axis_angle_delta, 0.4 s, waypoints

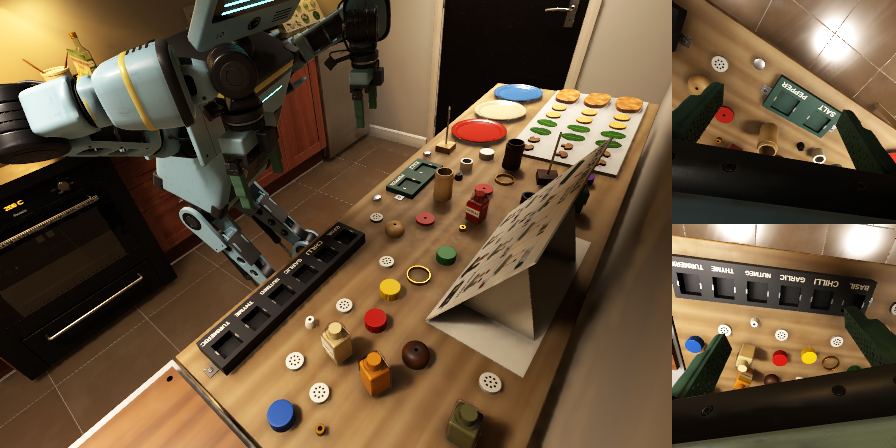R 341 -363 1115, 0 0 -100, 0 100 0, 110. L 431 36 1088, 0 0 -100, 0 100 0, 110. Base. Camera 703 -847 1479, -32 70 -64, 94 34 -10

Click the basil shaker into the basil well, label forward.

right position: 0.0 0.0 0.0
left position: 0.0 0.0 0.0
base: 3.3 1.2 -1.9
